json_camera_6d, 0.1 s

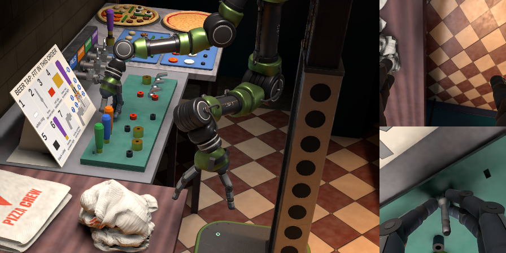R -281 -40 1987, -6 86 50, 54 -39 74, 9, tips 0 -14 146, 12 12 147, -12 11 147. L 37 190 1468, -18 92 35, 98 20 -4, 126, tips 0 75 145, 12 -74 147, -12 -74 147. Base. Camera 994, 6 -87 -50
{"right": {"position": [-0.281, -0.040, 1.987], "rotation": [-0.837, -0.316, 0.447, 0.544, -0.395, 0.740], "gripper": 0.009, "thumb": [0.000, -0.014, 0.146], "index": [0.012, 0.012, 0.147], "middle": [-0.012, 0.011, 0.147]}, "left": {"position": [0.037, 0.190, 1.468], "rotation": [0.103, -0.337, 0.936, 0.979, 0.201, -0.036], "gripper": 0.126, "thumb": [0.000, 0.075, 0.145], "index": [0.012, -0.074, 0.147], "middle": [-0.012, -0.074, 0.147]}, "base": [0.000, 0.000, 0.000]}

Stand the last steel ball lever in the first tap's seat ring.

{"right": {"position": [-0.281, -0.040, 1.987], "rotation": [-0.837, -0.316, 0.447, 0.544, -0.395, 0.741], "gripper": 0.000, "thumb": [0.000, -0.008, 0.143], "index": [0.012, 0.006, 0.145], "middle": [-0.012, 0.008, 0.145]}, "left": {"position": [0.037, 0.190, 1.468], "rotation": [0.103, -0.336, 0.936, 0.979, 0.200, -0.036], "gripper": 0.126, "thumb": [0.000, 0.075, 0.145], "index": [0.012, -0.074, 0.147], "middle": [-0.012, -0.074, 0.147]}, "base": [0.000, 0.000, 0.000]}
